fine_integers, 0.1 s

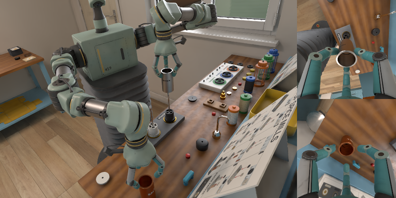R 661 -185 134, 0 0 -100, -44 90 0, 64, tips 0 -40 147, 35 20 146, -34 20 147. L 399 115 289, 0 0 -100, 90 43 1, 46, tips 0 31 146, 27 -16 147, -27 -15 146. Base. Camera 1023 -326 680, -73 39 -56, 54 84 -11
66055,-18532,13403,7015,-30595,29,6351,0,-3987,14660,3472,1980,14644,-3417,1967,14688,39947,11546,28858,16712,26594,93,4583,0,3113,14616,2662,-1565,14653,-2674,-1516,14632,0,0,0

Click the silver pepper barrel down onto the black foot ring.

66064,-18527,13395,7018,-30598,35,6370,0,-4000,14665,3478,1993,14638,-3431,1965,14681,39934,11525,26945,16710,26593,88,3137,0,1618,14083,710,-515,13852,-736,-359,13828,2,-5,-3
